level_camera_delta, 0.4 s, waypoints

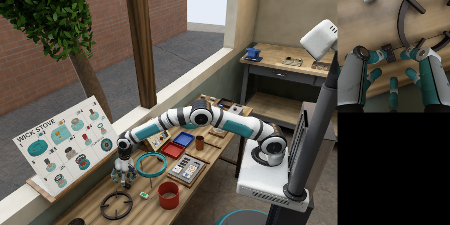R -297 995 888, -17 98 -10, -96 -14 24, 53, tips 0 -35 147, 33 -11 146, 20 28 147, -20 28 147, -33 -11 146. Base. Camera 1056, -3 54 84, 100 5 0

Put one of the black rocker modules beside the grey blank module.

R501501498494508505501t500500500i500500500m500500499r500500499l500500500 B500500500
